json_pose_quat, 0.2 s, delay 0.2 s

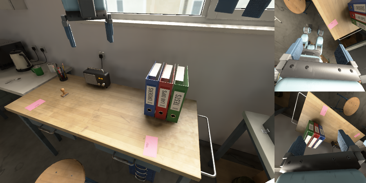R 342 -389 682, 3 12 -99, 5 99 12, 94. L 537 -77 607, 0 0 -100, 0 -100 0, 94. Camera 146 -37 696, 72 -34 -60, -43 -90 0
{"right": {"position": [0.342, -0.389, 0.682], "rotation": [0.016, 0.024, 0.998, 0.058], "gripper": 0.094}, "left": {"position": [0.537, -0.077, 0.607], "rotation": [0.000, 1.000, 0.000, 0.000], "gripper": 0.094}}

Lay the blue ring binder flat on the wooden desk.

{"right": {"position": [0.373, -0.401, 0.690], "rotation": [0.062, 0.104, 0.960, 0.251]}, "left": {"position": [0.537, -0.078, 0.607]}}
